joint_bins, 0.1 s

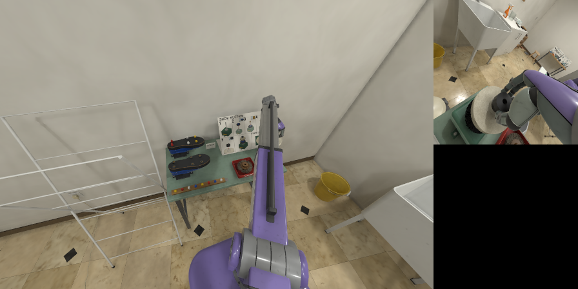R joints 33 93 305 -31 -115 123, 606 -477 242, 1 -1 -100, -96 -28 -1, 37, tips 13 19 122, 24 71 122, 5 71 123, -7 29 65, -17 31 57. Torso joints 697. Base. Camera 33 143 881, 67 -23 -70, -33 -95 0

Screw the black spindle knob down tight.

128 128 128 127 128 125 100 128 128 128 128 129 128 128 128 128 128 128 128 128 128 128 128 128 128 128
